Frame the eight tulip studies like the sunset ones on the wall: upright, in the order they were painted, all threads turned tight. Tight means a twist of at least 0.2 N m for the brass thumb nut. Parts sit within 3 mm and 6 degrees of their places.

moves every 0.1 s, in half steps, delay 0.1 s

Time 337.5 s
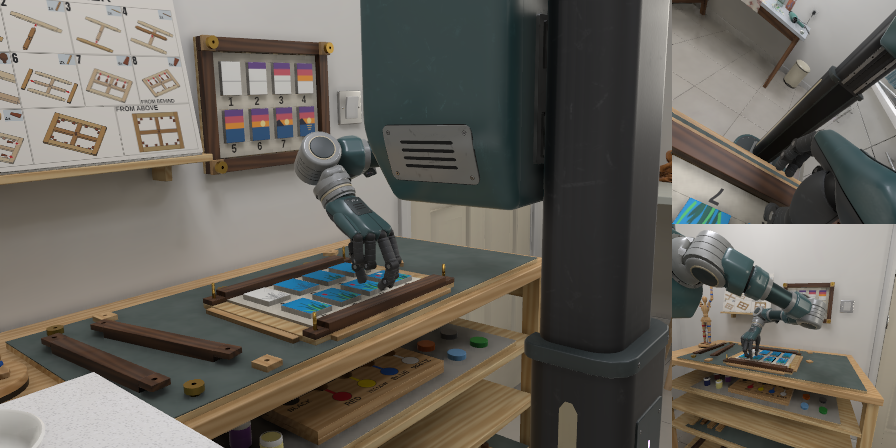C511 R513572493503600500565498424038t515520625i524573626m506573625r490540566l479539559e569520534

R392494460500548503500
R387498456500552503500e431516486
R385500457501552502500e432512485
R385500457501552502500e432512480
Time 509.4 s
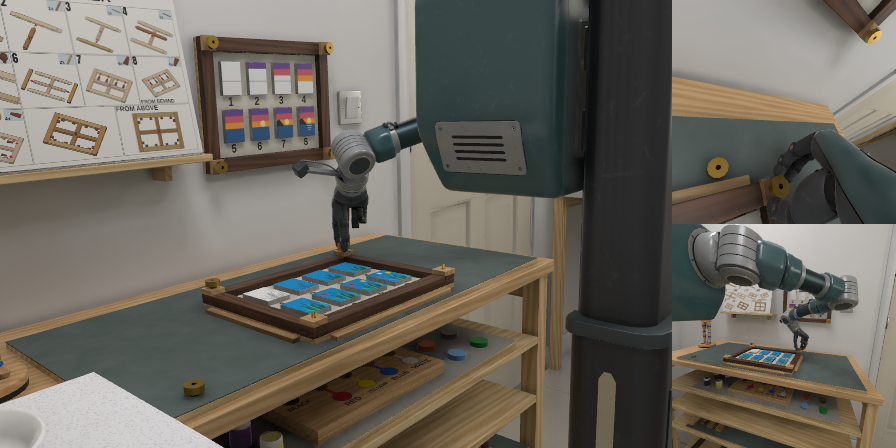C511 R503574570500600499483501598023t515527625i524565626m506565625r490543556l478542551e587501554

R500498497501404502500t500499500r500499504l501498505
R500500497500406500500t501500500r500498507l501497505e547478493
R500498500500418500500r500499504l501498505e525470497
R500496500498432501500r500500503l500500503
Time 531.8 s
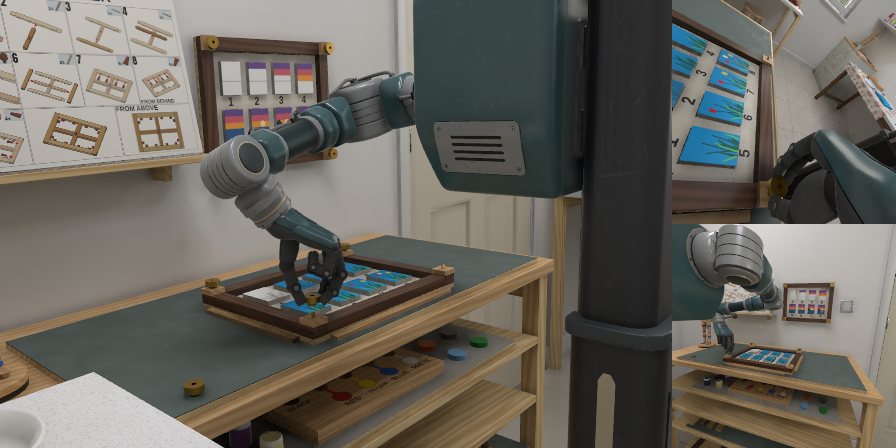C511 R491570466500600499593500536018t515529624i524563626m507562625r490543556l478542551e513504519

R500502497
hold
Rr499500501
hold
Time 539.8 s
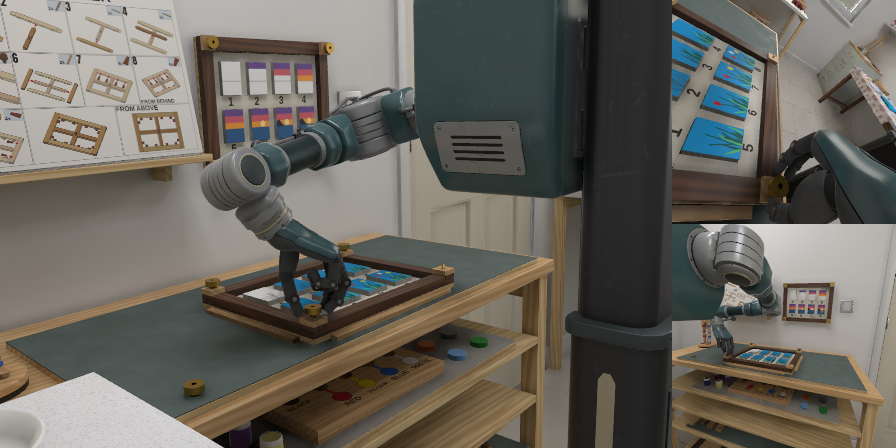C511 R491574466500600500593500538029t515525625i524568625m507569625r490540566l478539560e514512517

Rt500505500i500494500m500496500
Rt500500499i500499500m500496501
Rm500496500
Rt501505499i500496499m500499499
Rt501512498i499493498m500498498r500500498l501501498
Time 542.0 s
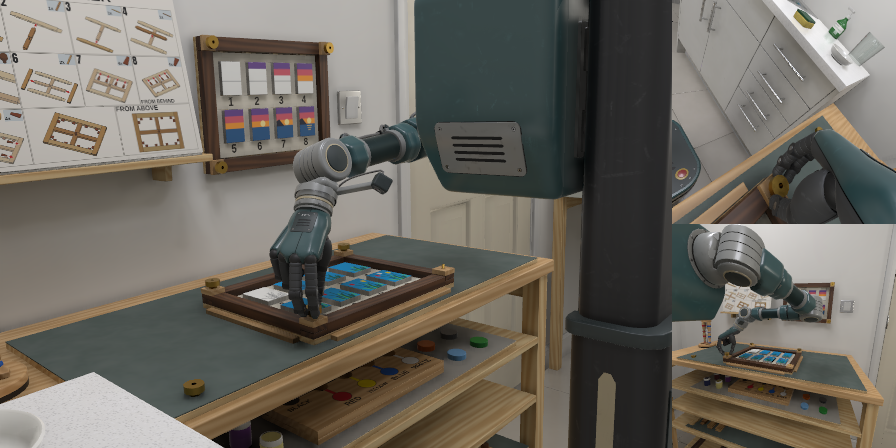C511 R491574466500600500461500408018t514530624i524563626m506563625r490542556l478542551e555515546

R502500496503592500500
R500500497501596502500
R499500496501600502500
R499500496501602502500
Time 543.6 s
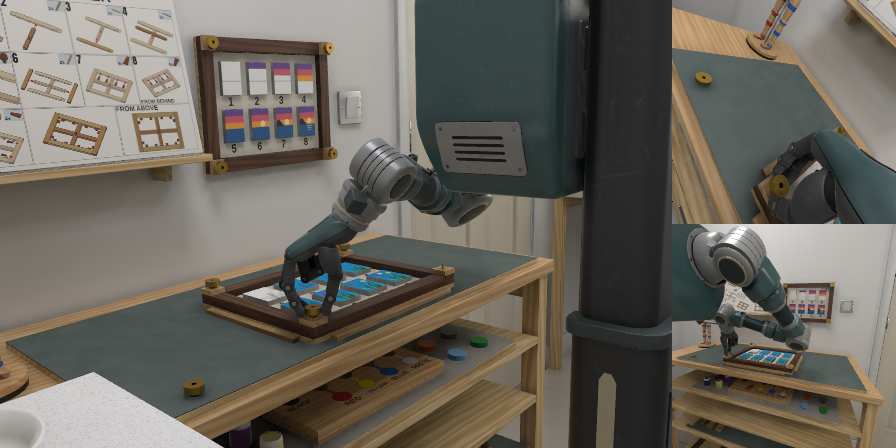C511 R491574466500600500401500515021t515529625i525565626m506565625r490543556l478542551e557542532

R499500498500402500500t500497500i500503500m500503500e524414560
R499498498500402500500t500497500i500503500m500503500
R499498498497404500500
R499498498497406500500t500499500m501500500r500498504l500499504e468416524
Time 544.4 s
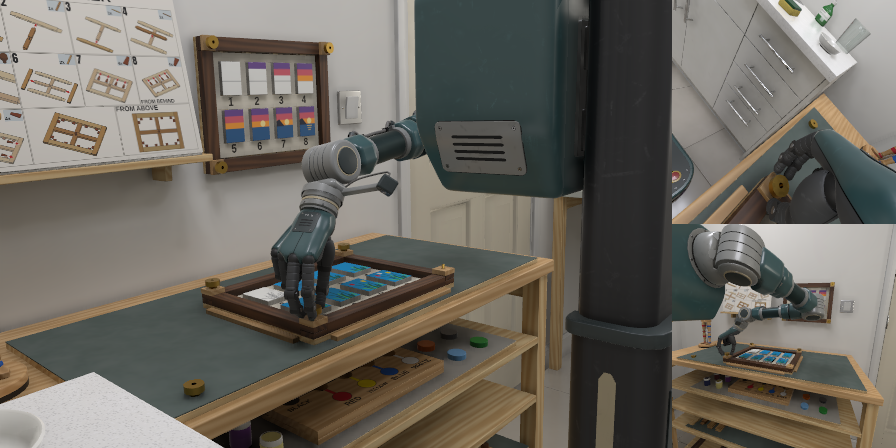C511 R491574466500600501465501406028t515525625i524568626m507568625r490541560l478540555e553512547

R499500496499404498500l500500502
R501500494499402498500r500500502
R500498497500400500500r500500502l501500501e423496455
R500500497503402500500l501500501
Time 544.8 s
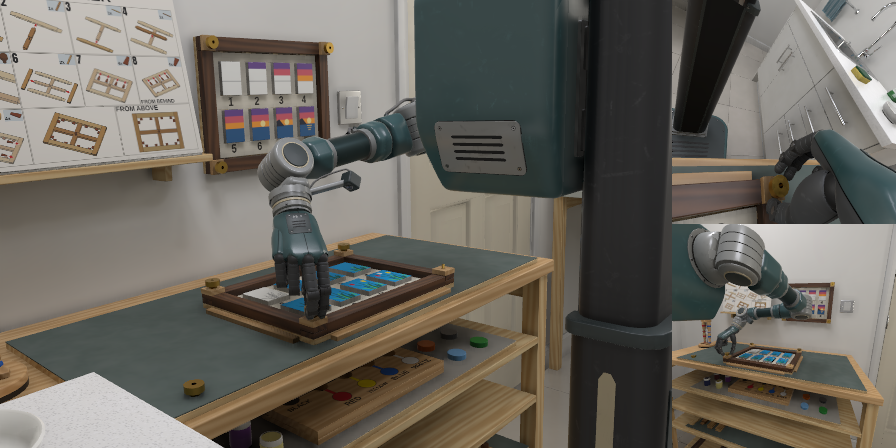C511 R491574466500600500532500405028t515525625i524568625m507568625r490541564l478539558e540513540

R500500497503402500500r500499501
R500500497502402499500e430484445
R500500497502402499500
R499500498500404500500
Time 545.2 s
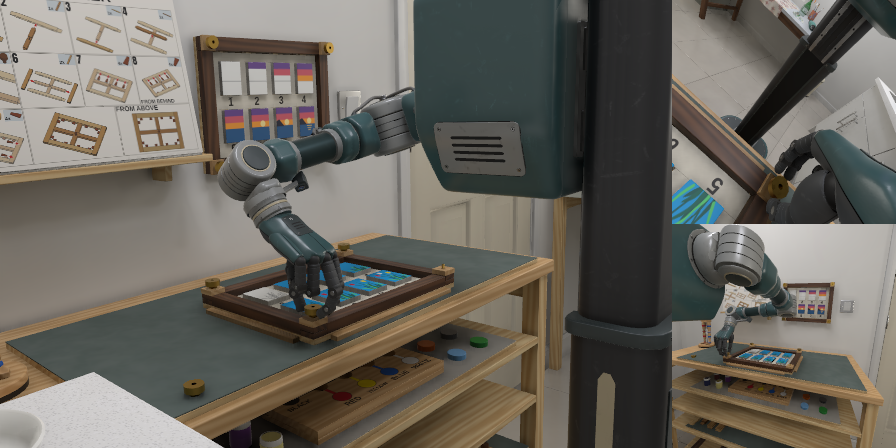C511 R491574466500600500586500450028t515525625i524568625m507568625r490540566l479539559e525511529

R500500497501404502500e456498450
R500500497503412500500e471518457
R502500496502422499500
R500500497500450500500
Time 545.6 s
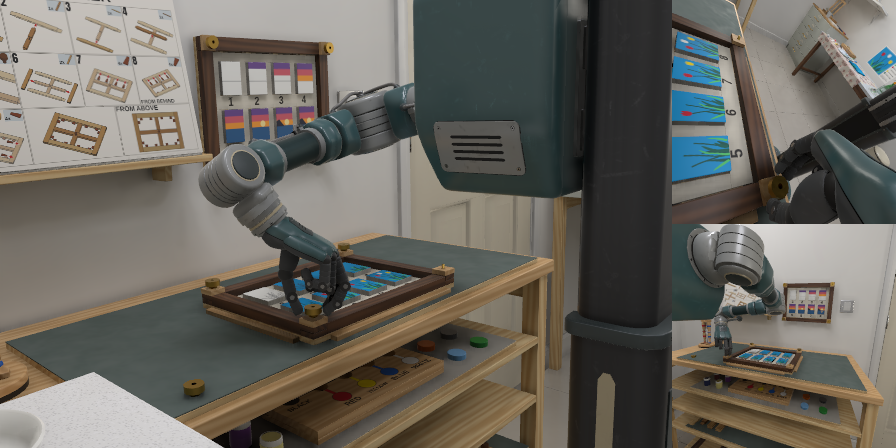C511 R491574466500600500599500515028t515525625i524568625m507568625r490540566l479539559e516511519

R500500500501478502500
hold
R502500499
Rt500502500m500499500
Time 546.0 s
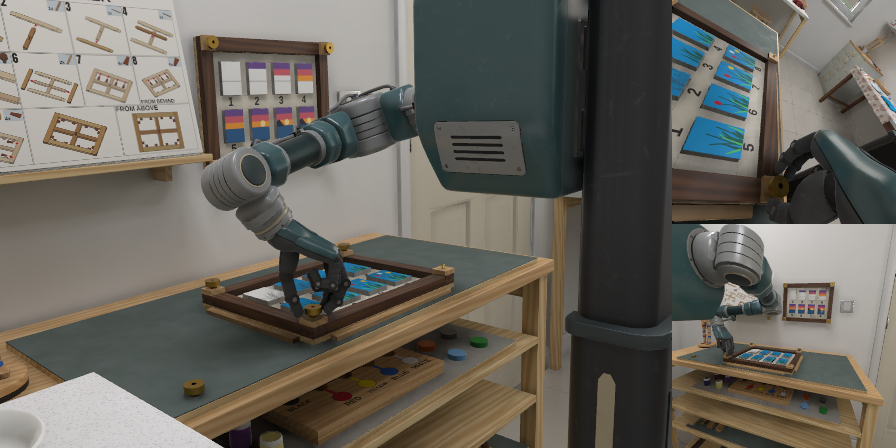C511 R491574466500600500593500538028t515525625i524568625m507568625r490540566l479539559e514511517

Rt500506500i500496500m500495500
hold
Rt500503500i500496500m500495500
Rt500500499i500496500m499500500
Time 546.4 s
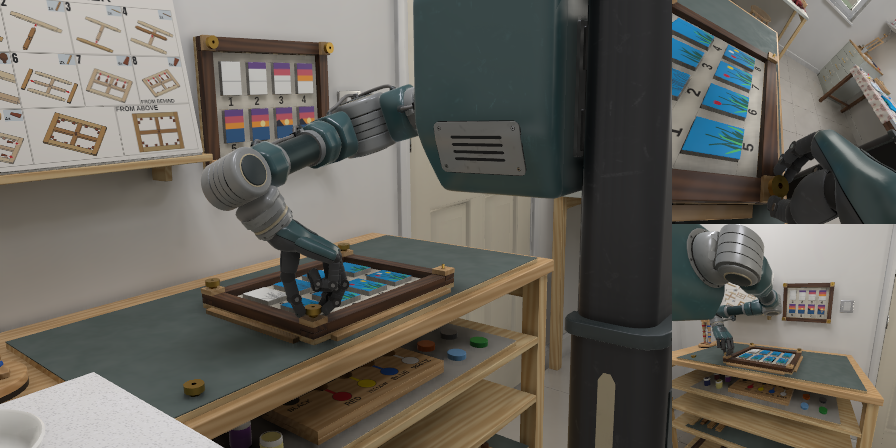C511 R491574466500600500593500537021t515528625i524565625m507564626r490540566l479539559e514511517

Rt500503499i500501500m500499499
Rt501511497i500498499m500496498r500500499l500500499
Rt501515497i499496499m500494498r500500497l500500497
R502500499500502500500i499495499
R502500499500530500500r500500497l501501497
R502500499500568500500r500500497e518500524
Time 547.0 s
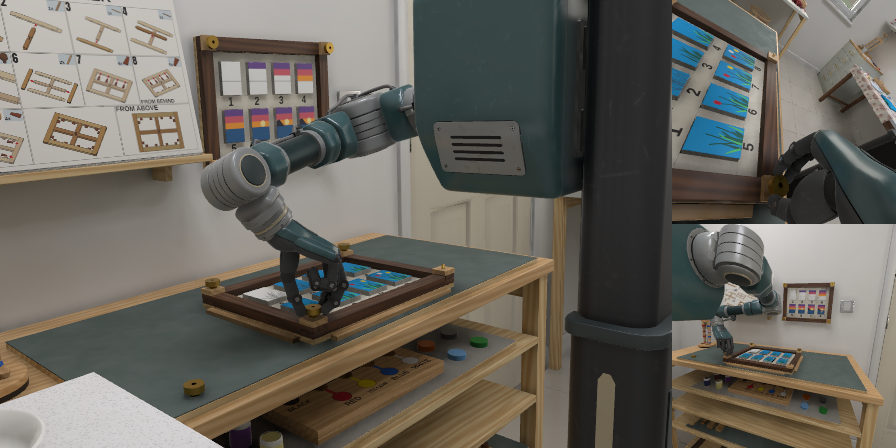C511 R491574466500600500593500537019t515530625i524565625m506564625r490540564l479539557e514511517

R503500500499592498500i499495498m500494498r500500497l501501498e529494540
R503500500499600498500t502514495i499494498m500493497r500500497l500500498
R503500498500602500500t503516495i499494498l500500498
R503500498498602501500t503517494i499493498m499492497r500501497l500500498
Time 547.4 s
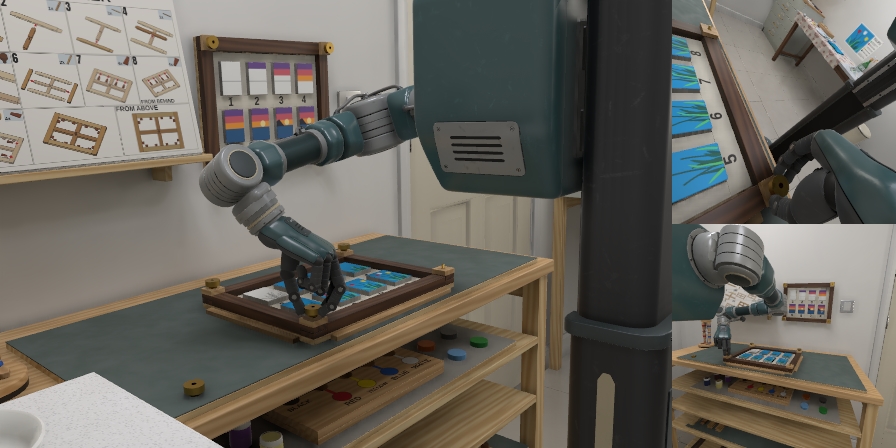C511 R491574466500600500598500480018t514530625i524564625m507564625r490540560l479541554e519511524

R503500498498600501500l500501498
R503500498498600501500
R503498498500600500500t504517495r500501499l500501499
R503498498500602500500
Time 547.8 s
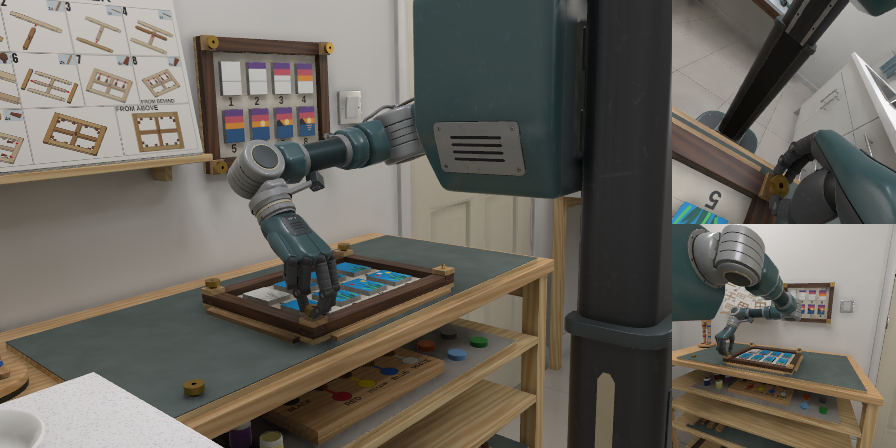C511 R491574466500600500560500420018t514531624i524563625m506563625r490541557l478541552e534517535

R502500496498602501500e582504542
R502500496498602501500r500501499
R502500496498600501500
R502500496498596501500e570534511
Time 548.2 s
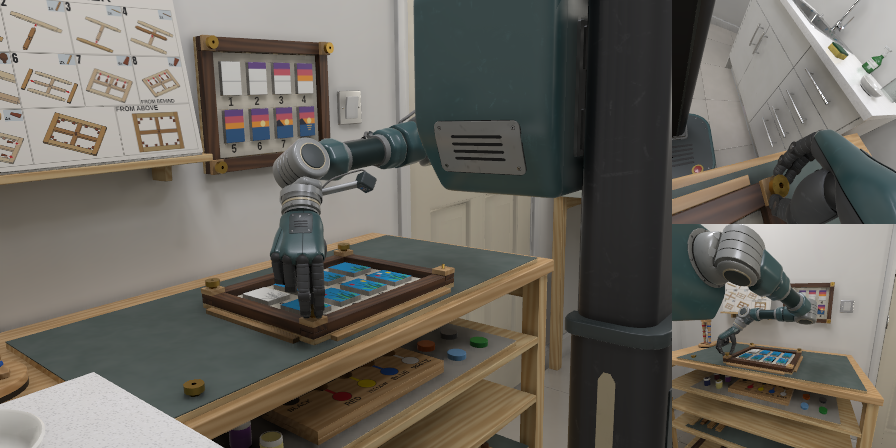C511 R491574466500600500491500400018t514531624i524564625m506563625r490542557l478542551e550518544

R502500496501596502500e565562495
R502500496501596502500
R501500494501598502500
R501500494501600502500
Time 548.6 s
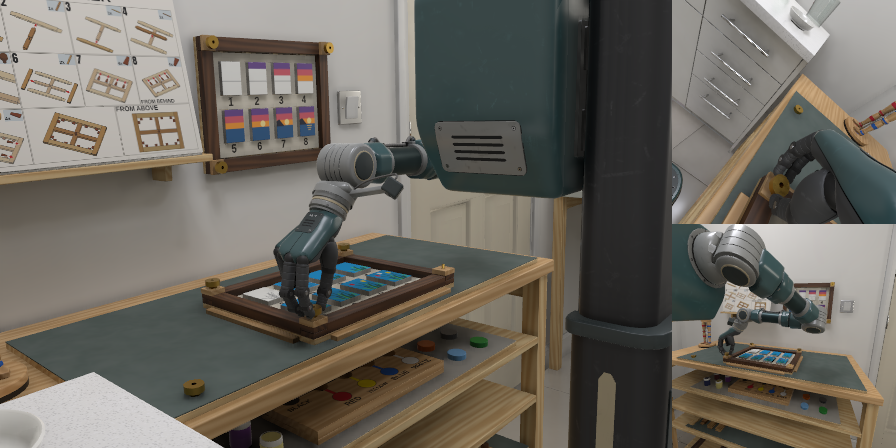C511 R491574466500600500429500429018t514531624i524564625m506564625r490542556l478542551e563527544

R501500494501602502500
R499500496501602502500
R499498496501596502500e463568433
R499498496501584502500
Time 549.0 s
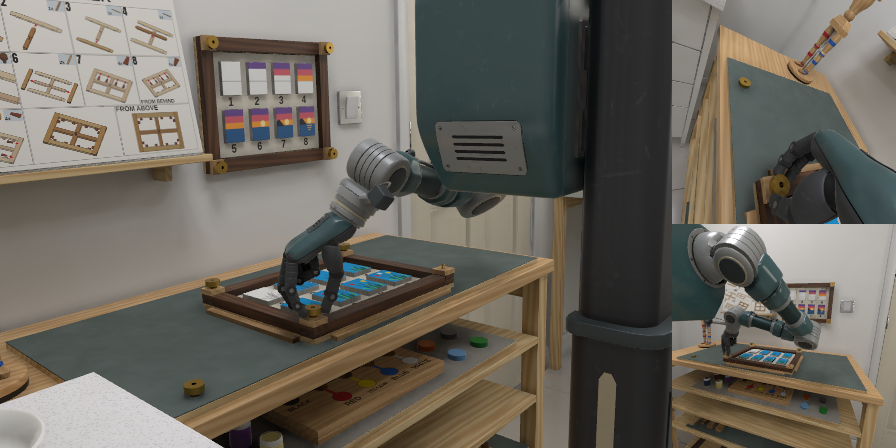C511 R491574466500600500400500494018t514531624i524564625m506563625r490542556l478542551e563543534

R499498496503560500500
R500498497503530500500
hold
hold
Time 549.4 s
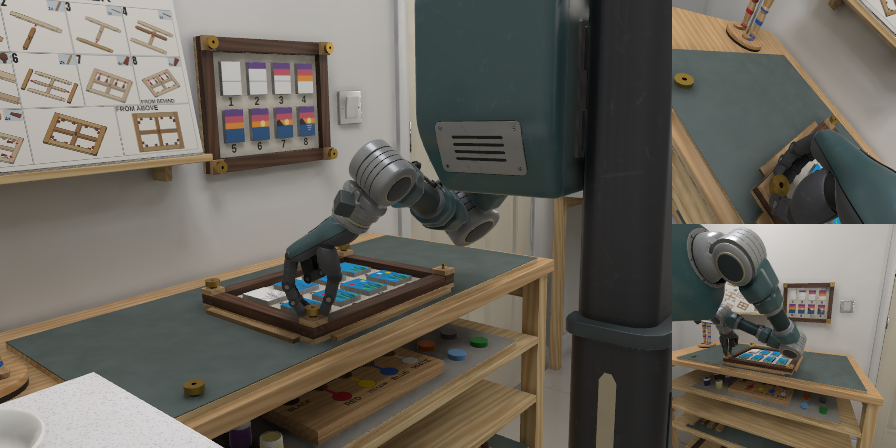C511 R491574466500600500407500537018t514531624i524564625m506563625r490542556l478542551e557551523

Rt503511497i499494498m500494498r499501499
R499498498500492500500t501505499i499497499m500497499r500501500e501490512
R500498497500480500500t499500500i500499500m500499500r500499500e508480524
R500500497500456500500t500499500i500501500m500501500r500499500
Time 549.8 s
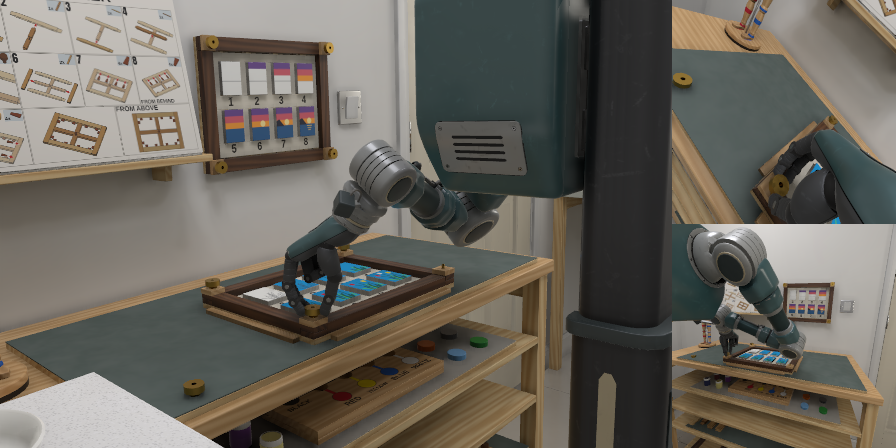C511 R491574466500600500406499535019t515530624i524564625m506564625r490543556l478542551e557551524

R500500497500428500500i500502500m500502500
R500500497500410500500t500499500i500502500m500503500
R500500497500404500500t500498500i500503500m500503500
R499500498500402500500i500501500
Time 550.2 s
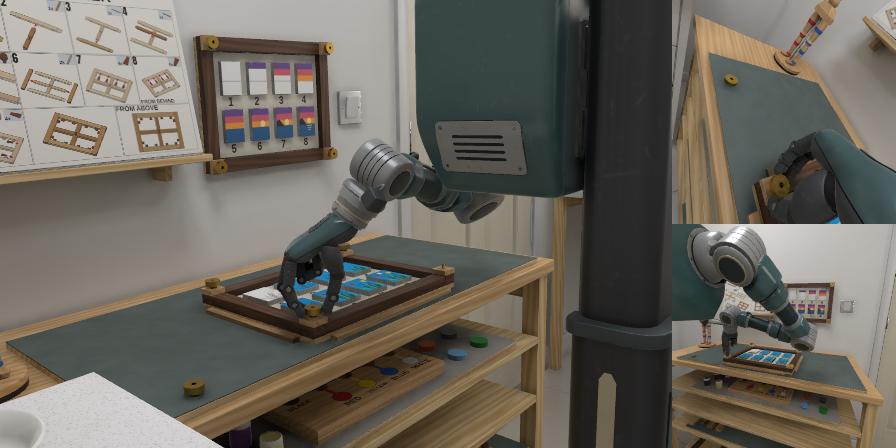C511 R491574466500600501401500490023t515529624i524567625m506566625r490542556l478542551e563541535

R499498498499402498500t500497500r500500503l500500502
R499498498499404498500r500499504l500498505
R499498498497406500500r500499507l500499503
R499498498498406501500m501500500l501498505
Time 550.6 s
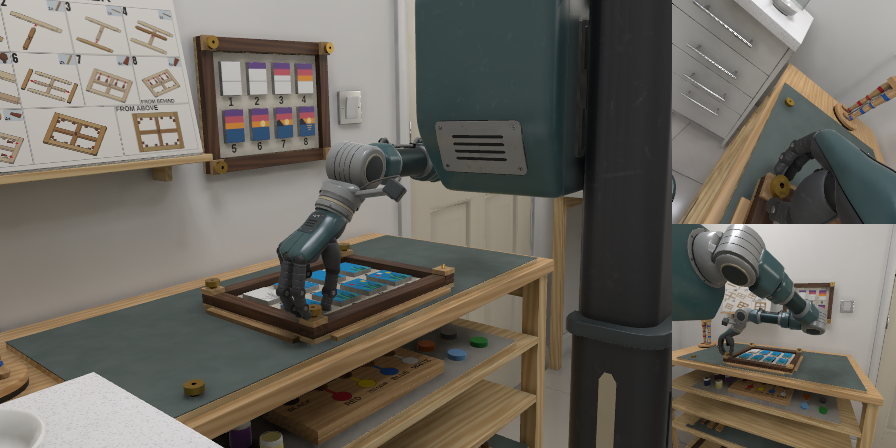C511 R491574466500600501431501428027t515526624i524568625m506568626r490541559l478541553e562525544

R499500498500404500500i500501500r500500504
R498500497500402500500
R499500496499400498500r500500502l500500502
R499498496499402498500
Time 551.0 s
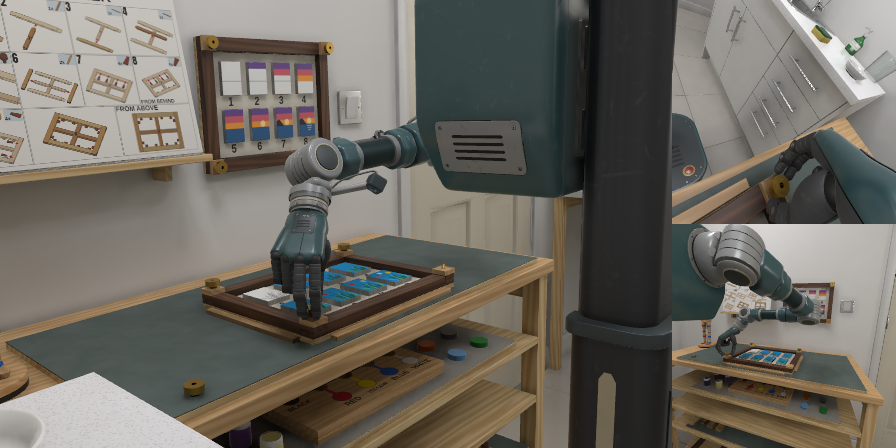C511 R491574466499600500492500400028t515525624i524569625m507568626r490541565l479539558e550518544

R500498497500402500500
R500500497501402502500e420486454
R500500497502402499500
R500500497502402499500
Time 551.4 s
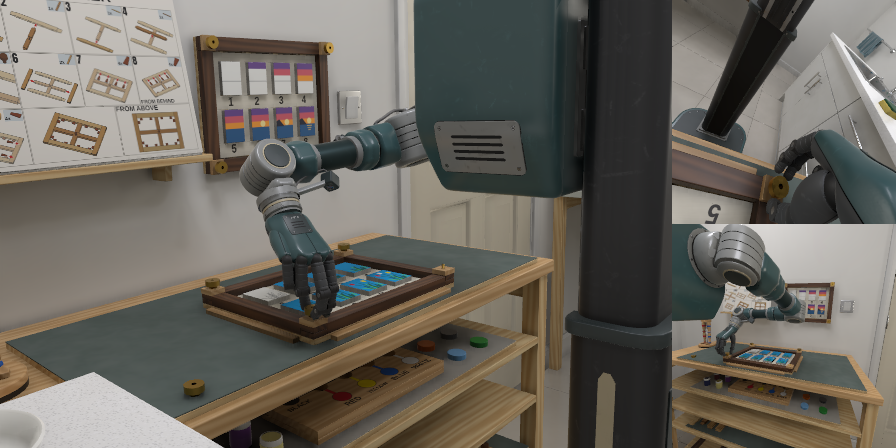C511 R491574466499600499559500419028t515525624i524569625m507568626r490541566l478539560e535517535

R500500497502402499500
R500502497501402502500e440478448
R499500496501404502500
R500500497503408500500e463498455
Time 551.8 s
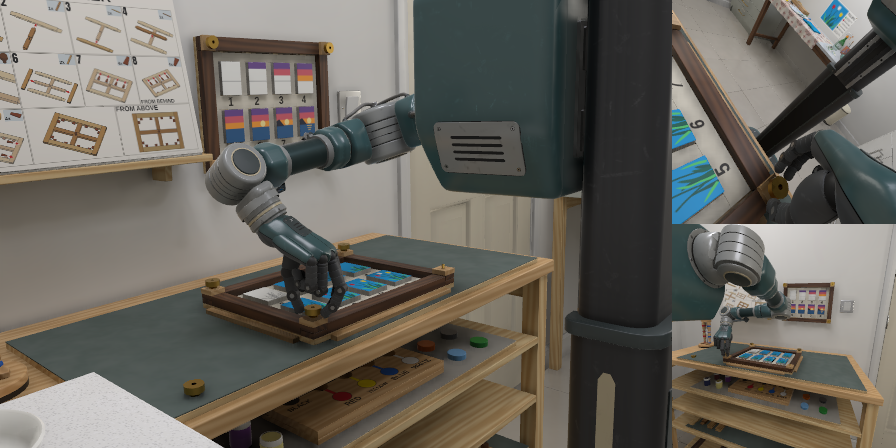C511 R491574466500600499597500477028t515525624i524569625m507568626r490541566l478539560e521514524

R500500497502420499500
R502500499500442500500
R500500500500470500500
hold
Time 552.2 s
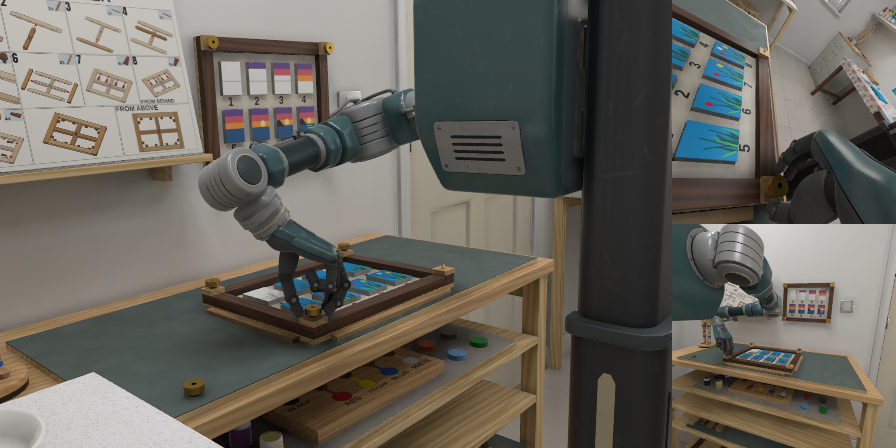C511 R491574466501600499594500533028t515525624i524569625m507568626r490541566l478539560e515513517

hold
Rt500503500i500499500m500497500
Rt500505500i500496500m500494500
Rt500505500
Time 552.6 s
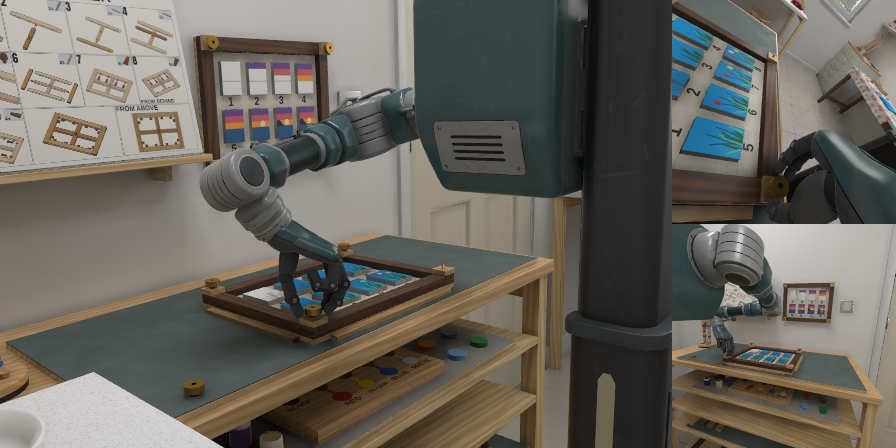C511 R491574466501600500593499537027t515526624i524569625m507568626r490541566l478539560e514512517

Rt500501500i500496501m500494500
Ri500496500m500500499
Ri500495500
R500500497t500505499i500498499m499496499
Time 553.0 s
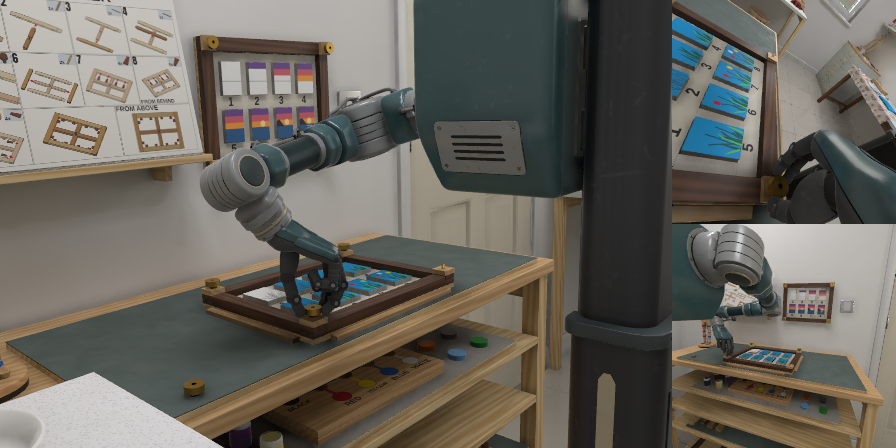C511 R491574466501600499593499537022t515527625i524564626m507564626r490541566l478539560e514512517

Rt501511497i499496498m499492498r500500498l501500498
R500500497501504502500t501514496i499494498m500491497r500500497
R500500497501536502500m500493497r500500497l501500497
R502500499500574500500r500500497e521498529
